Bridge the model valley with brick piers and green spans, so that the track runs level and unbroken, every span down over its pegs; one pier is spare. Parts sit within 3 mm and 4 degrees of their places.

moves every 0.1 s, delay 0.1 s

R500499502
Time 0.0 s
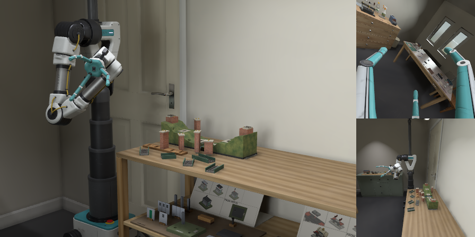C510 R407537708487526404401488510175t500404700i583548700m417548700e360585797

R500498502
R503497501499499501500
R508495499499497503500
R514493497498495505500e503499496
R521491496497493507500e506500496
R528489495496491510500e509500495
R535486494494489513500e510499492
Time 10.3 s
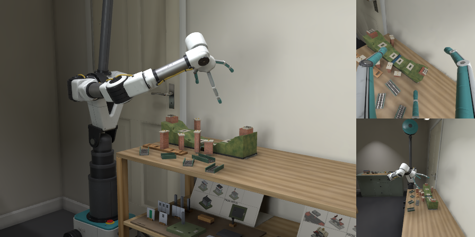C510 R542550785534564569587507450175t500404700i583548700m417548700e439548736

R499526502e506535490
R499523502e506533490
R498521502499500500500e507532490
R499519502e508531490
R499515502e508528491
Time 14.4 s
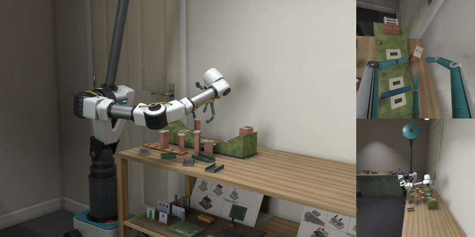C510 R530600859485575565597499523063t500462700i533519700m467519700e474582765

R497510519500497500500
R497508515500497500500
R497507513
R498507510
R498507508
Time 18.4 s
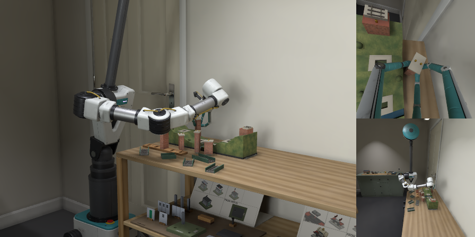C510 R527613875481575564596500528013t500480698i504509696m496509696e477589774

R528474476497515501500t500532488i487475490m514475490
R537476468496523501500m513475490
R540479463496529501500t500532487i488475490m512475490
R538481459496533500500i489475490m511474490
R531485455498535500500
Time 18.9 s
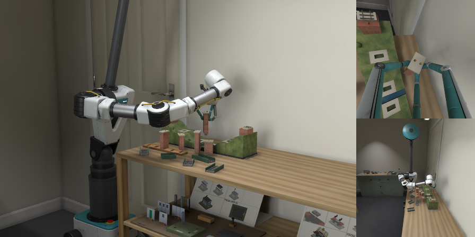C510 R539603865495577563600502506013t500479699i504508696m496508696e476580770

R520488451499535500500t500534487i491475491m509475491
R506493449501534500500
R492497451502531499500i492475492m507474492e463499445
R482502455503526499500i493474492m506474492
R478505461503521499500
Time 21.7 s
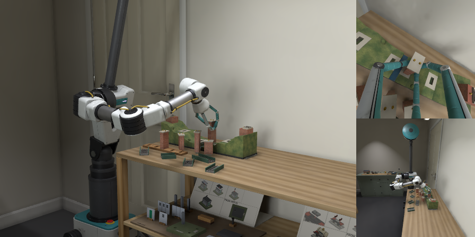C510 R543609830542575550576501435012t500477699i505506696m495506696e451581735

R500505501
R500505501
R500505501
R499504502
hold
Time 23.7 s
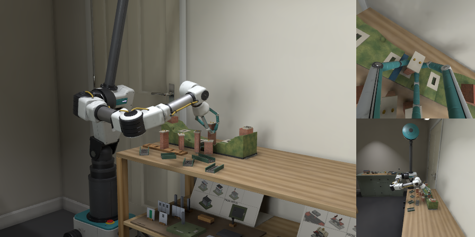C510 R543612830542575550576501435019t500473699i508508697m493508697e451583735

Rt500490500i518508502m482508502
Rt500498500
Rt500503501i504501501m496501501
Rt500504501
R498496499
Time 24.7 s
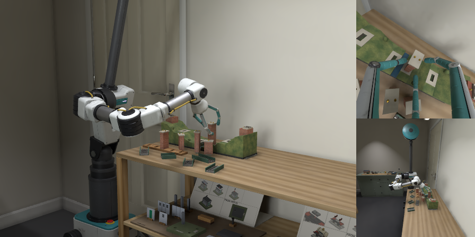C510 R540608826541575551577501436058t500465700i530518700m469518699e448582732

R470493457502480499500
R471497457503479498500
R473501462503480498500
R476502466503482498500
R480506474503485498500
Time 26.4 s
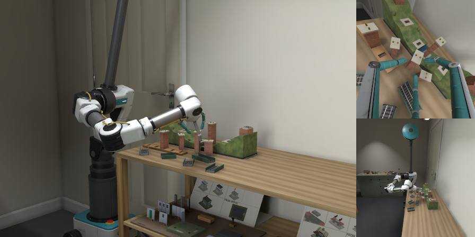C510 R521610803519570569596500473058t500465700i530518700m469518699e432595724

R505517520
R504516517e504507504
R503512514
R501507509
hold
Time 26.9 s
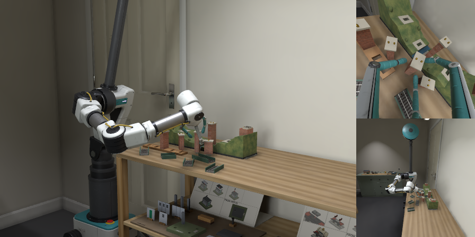C510 R523616810519570569596500473058t500465700i530518700m469518699e434598725

hold
hold
R500499501
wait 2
Rt500506500i495497500m505497500
Rt500512500i490494500m510495500
Rt500513500i489494500m510494500
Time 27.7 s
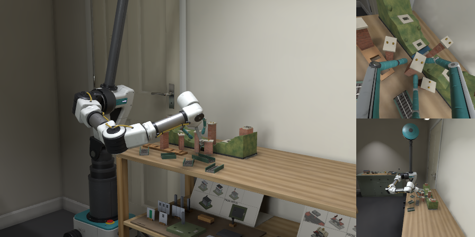C510 R523617811519570569596500473051t500469700i528516700m472516699e434598726

Rt500513500i489494500m510494500
Rt500506500i495497500m509495500
Rt500500499i500499500m504497500
Rt500508498i493495498m505496498
Rt500520493i479487491m517488492
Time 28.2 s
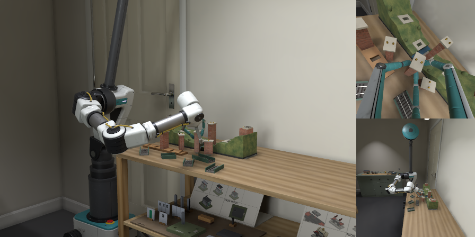C510 R523617811519570569596500473028t500478700i518511700m484511700e434598726

Rt500531488i467480484m530481485
Rt500534486i470476484m530477484
Rt500534486i483476489m520477488
Rt500531488i486475490m519476488
R500494502t500530488i487475490m517476489
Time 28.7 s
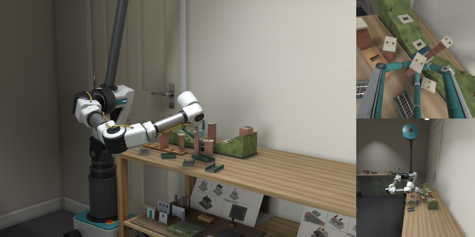C510 R523617811519570569596500473014t500482699i503510696m494510696e434598726

R500486502i489475490m515476489
R500474506500502500500i490475491m513476490
R501465514500506500500
R503462527499511501500t500533487i489474491m514475490
R505465541499516502500i490473490m514475489
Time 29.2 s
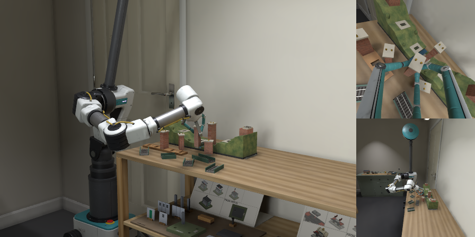C510 R523609813522570568595500470014t500480699i503509696m494509696e436595726

R506473550499519502500
R506483553500521502500t500534486i492473491m512475490
R506492551501519501500
R506498546501517501500t500535486i493472491m511474490
R505504539501513500500i494472492m510474491e516487511
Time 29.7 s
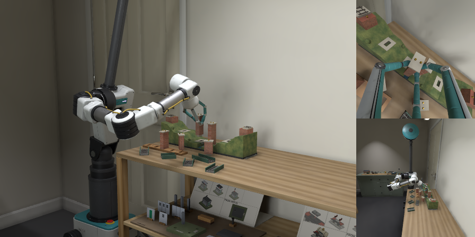C510 R527601832537572560584502446013t500479699i503508696m494508696e444584729

R503509530501510500500
R501512520501506500500i495473492m508474491
R501512510
R500510504500501500500
hold
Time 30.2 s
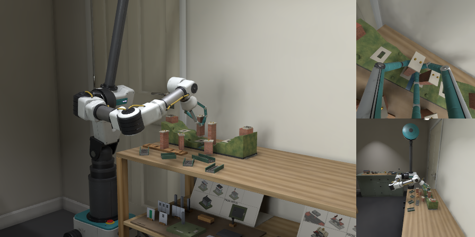C510 R529605842543571556577503436013t500478699i504507696m494507696e449581733

hold
hold
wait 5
R502501501500500499500t500537485i496474492m507474491
hold
R502502501500499498500
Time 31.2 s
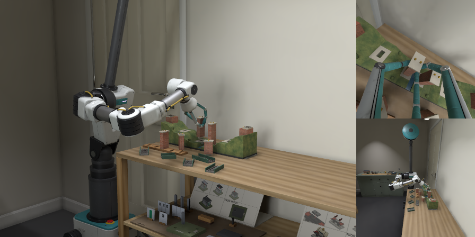C510 R529606842543571556577503436013t500478699i504507696m494507696e449582733

R501503501
R501505501
R500506501
R500506501
R500506501
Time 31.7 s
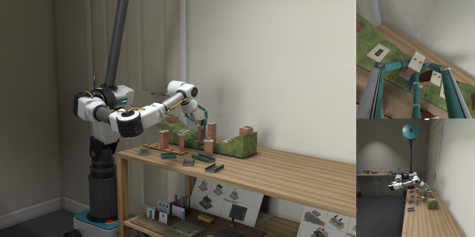C510 R530608841544570556578502437013t500478699i504507696m494507696e448584733

R500506501
R500506502
R499506502
R499505502
R500503501
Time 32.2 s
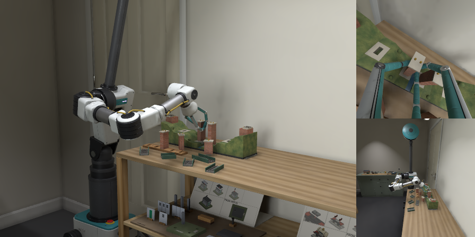C510 R530611841544570556578502437013t500478699i504507696m494507696e448585732

R500501501
hold
hold
Rt500538484i496474493
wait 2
Rt500520493i495491497m506491496
Rt500500501i499500500m500499500
Rt500499500i501500500m499500500
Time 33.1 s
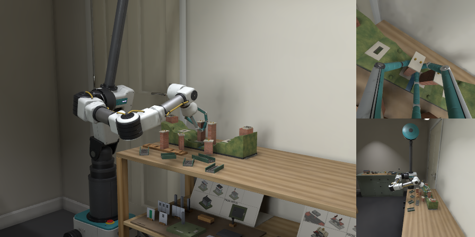C510 R530611841544570556578502437013t500479699i504507696m494507696e448586732

Rt500498500i502500500m499500500
Rt500499500i502500500m498500500
Rt500498500i503501500m497501500
Rt500492500i515506502m485506502
Rt500486500i521508502m480508502
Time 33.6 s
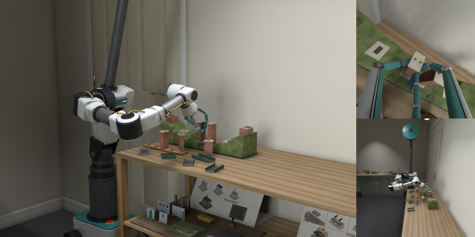C510 R530612841544570556578502437019t500475700i507509697m492509697e448586732

Rt500486500i521509502m480509502
Rt500493500i513505501
Rt500499500m494503501
Rt500502500i503501500
R498496498
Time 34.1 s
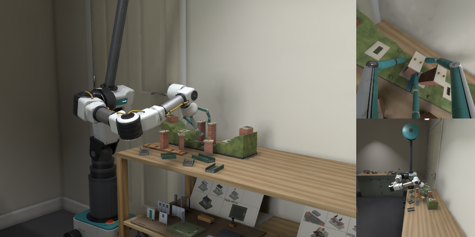C510 R530612841544570556578502437064t500460700i532519699m468519700e448586732

R495490493
R489484485499498500500
R484481478497493501500
R479482472495486501500
R476487468493478502500
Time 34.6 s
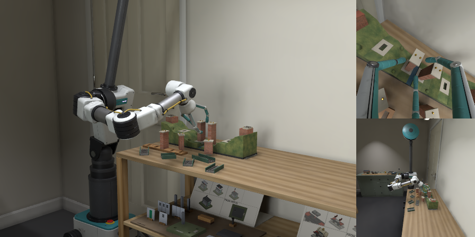C510 R526607836541571557580501440064t500461700i533520699m467519700e445584730

R475492466493472502500
R475496467494468502500
R476500470495467502500
R478503472496468501500
R480506475497471501500
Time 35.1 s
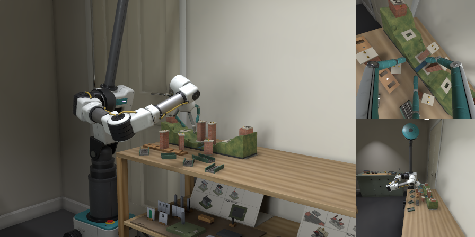C510 R514605822516577562597499477064t500461700i533520699m467519700e440585727

R481510478498475501500
R484513484499479501500
R487516491500484501500
R491516498500488500500
R495514504500493500500e501506502
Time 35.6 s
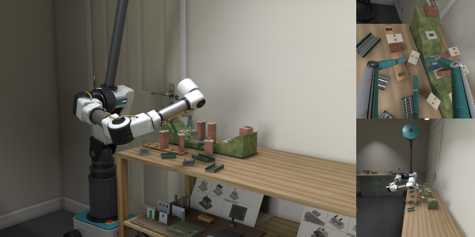C510 R506611814495578563600499509064t500461700i533520699m467519700e440589727

R497510506
hold
hold
hold
R500499502
hold
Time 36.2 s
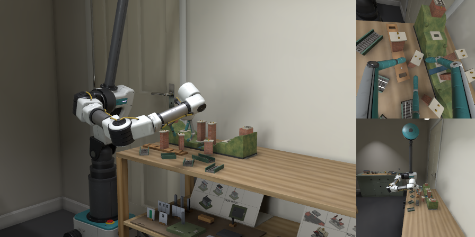C510 R505614815492578562599499513064t500461700i533520699m467519700e440591728

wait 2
R499505507
R499511512500499501500
R498518517
R498520519
R498518517
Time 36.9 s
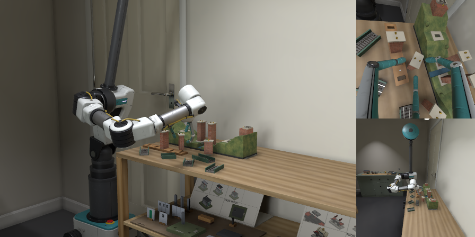C510 R504618819491578562599500514064t500461700i533520699m467519700e441593729

R498513513
R499507508
hold
hold
R499500502
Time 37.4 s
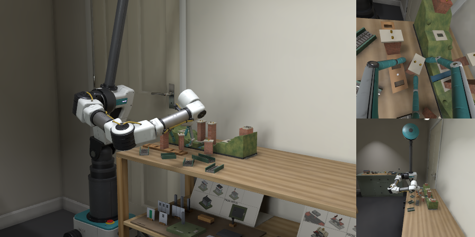C510 R504623823491578562599500514064t500461700i533520699m467519700e442596730

hold
hold
R500499501
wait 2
Rt500506500i496497501m505497500
Rt500511500i491494501m510494500
Rt500512500i490494500m511493500
Rt500512500i489494500m511493500
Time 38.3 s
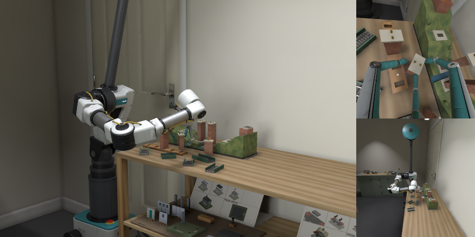C510 R504623823491578562599500514048t500470700i527515700m474515700e442596730

Rt500512500i489494500m510494500
Rt500504499i494497498m506497498
Rt500513495i484490493m517490493
Rt500524490i473482487m528482486
Rt500531487i471479485m530479484
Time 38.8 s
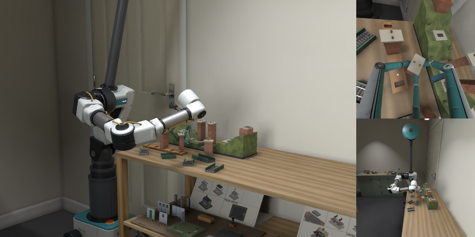C510 R504623823491578562599500514019t500480699i511510697m491510697e442596730

Rt500530488i478481488m522480487
Rt500528489i478481487m522480487
hold
R500494501
R500485501
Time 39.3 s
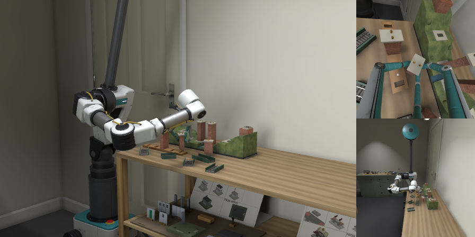C510 R504623823491578562599500514014t500481698i505509695m497510695e442596730

R504471501500502500500
R510459500499505500500
R518448499498510500500
R525440498497515501500e512458503
R532436496497520501500e512453504
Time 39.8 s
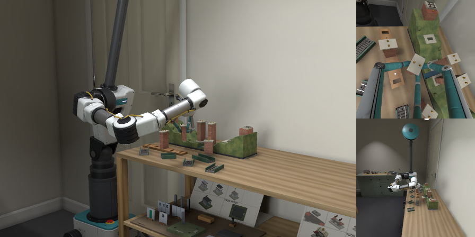C510 R508609822495578562600501507014t500481698i505509695m497510695e445589731

R538435495497523501500e512451506
R546444494498525501500e512456509
R555456492499527500500
R562474492500528500500
R565493491501527500500t500527490i478480487m521479487
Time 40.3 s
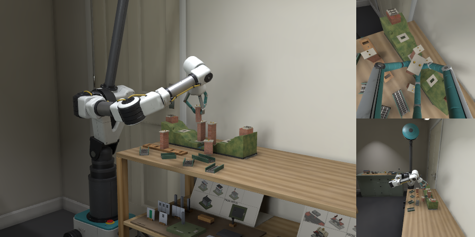C510 R528586819514580558596502474014t500481698i505509695m497510695e450570734

R563511491501525499500
R557525492502522499500
R548532493502519499500
R539535495502516499500
R530534497501512498500
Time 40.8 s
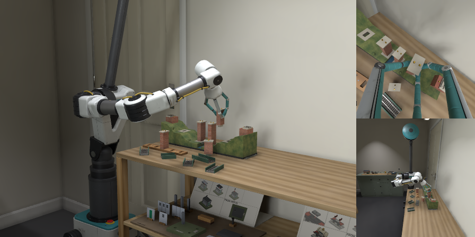C510 R553592815532579552583504444014t500481698i505509695m497510695e456568740

R522530498501509498500
R513526499500506499500
R507520500
R502514501500502500500
hold
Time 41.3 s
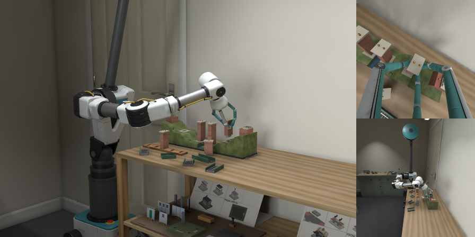C510 R561604813538578549576504436014t500481698i505509695m497510695e457574740

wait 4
Ri478479487m520478487
hold
hold
R500499502
R501500502499501501500
R501501503499501502500
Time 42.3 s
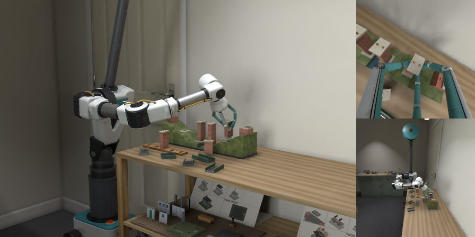C510 R561605813538578549576504435014t500480698i505509695m497509695e457576740

R501502503499501503500
R501503503
R501504502
R500504501
R500505501
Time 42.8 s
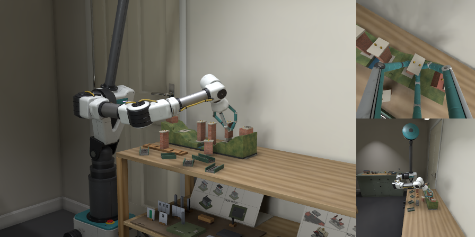C510 R562607814536580548575506434014t500480698i505509695m497509695e458575741

R499505501
R499506502
R499506501
R500506501
R500506501
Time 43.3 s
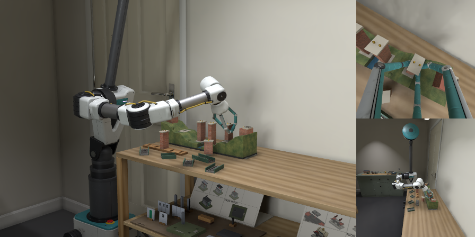C510 R561609814537580548575505434014t500480698i505509695m497509695e458576741

R500505502
R499504502
hold
hold
hold
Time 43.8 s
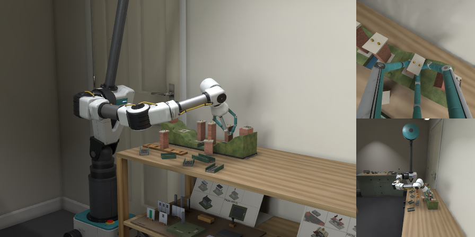C510 R561611814537579548575505434014t500480698i505509695m497509695e458578741

hold
hold
hold
R500499501
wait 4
Ri479479487m520477487
Rt500526490i478482487m521481487
Rt500513496i490490495m509489495
Rt500500501i500500501m500500501
Rt500499500i501500500m499500500
Rt500499500i501501500m499501500
Rt500499499i501501499m498501499
Rt500498500i503501500m497501500
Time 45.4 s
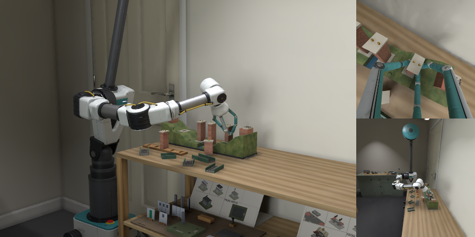C510 R561611813537580548575506434018t500477699i507510696m496510696e458578741

Rt500490500i515505502m483506502
Rt500484501i521507503m477508503
Rt500486501i519507503m479507503
Rt500494501i511504502m488503502
Rt500500501i506502501
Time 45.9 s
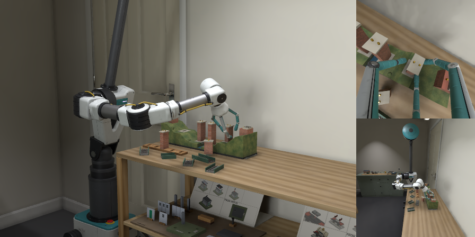C510 R562611814537580548575506434056t500462699i527517699m473518699e458578741

Rt500501500m498500500
R498495499
R495488494m499500500
R488480489499503500500
R479476485498508502500
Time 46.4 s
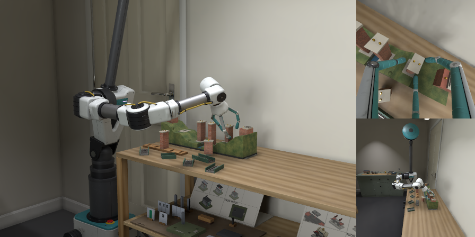C510 R561609812537580548575505434064t500461700i533519700m467519699e457577740

R470479486497516503500
R462486490496524505500
R458493494496530505500
R458497497495533504500
R460499498496534503500
